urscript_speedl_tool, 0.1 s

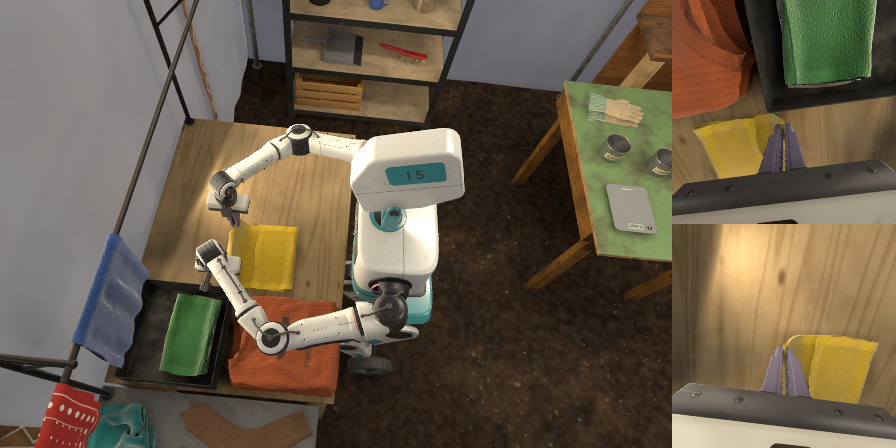R -276 1426 723, 1 100 1, 100 -1 -9, 7. L -281 1429 523, 2 99 10, -100 2 8, 5. Base. Camera 2304, 5 89 45, 100 -6 0

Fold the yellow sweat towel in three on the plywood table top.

speedl(in_tool([0.005, 0.048, -0.044, 0.00, 0.00, 0.00]), a=5) # right
rq_move(241) # right
speedl(in_tool([-0.010, -0.049, -0.042, -0.03, -0.01, 0.01]), a=5) # left
rq_move(244) # left
set_base([0.000, 0.000, 0.00])
